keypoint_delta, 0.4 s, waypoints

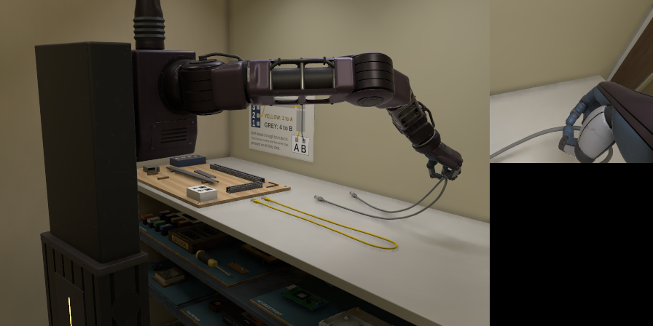R 493 282 1180, 9 92 38, 96 1 -26, 0, tips 14 29 91, 16 41 92, 6 38 53, -8 36 47, -18 35 43. Base. Camera 1287, 0 20 98, 100 0 0

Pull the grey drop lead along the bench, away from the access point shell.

R519572481498504487498504488t501511494i502490492m500500500r500501500l500500500 B500500500
